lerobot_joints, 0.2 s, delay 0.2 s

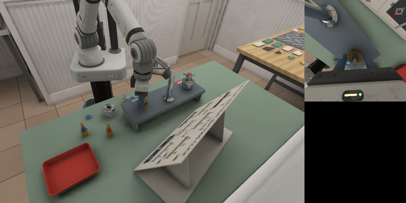R joints -28 32 88 0 60 130, 577 268 929, 0 -1 -100, 98 -22 0, 53. Torso joints 421. Camera 1096 201 1414, -72 15 -68, 16 99 5
{"j1.pos": -27.6, "j2.pos": 32.3, "j3.pos": 88.4, "j4.pos": -0.4, "j5.pos": 59.5, "j6.pos": 130.2, "grip.pos": 48, "t1.pos": 421.0}

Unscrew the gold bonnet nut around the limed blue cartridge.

{"j1.pos": -27.6, "j2.pos": 32.0, "j3.pos": 88.7, "j4.pos": -0.5, "j5.pos": 59.1, "j6.pos": 135.0, "grip.pos": 12, "t1.pos": 421.0}
